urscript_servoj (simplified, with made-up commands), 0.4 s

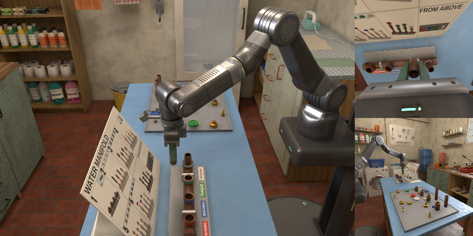R joints -30 52 57 0 71 30, 643 262 149, 0 -1 -100, 0 -100 1, 24. Torso joints 496. Base. Camera 602 1077 791, 2 -85 -52, -100 -1 -3
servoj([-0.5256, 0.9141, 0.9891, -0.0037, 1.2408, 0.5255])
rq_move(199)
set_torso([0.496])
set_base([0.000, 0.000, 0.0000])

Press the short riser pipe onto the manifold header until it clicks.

servoj([-0.6676, 0.9733, 0.8716, 0.0006, 1.2968, 0.6659])
rq_move(255)
set_base([0.000, 0.000, -0.0005])
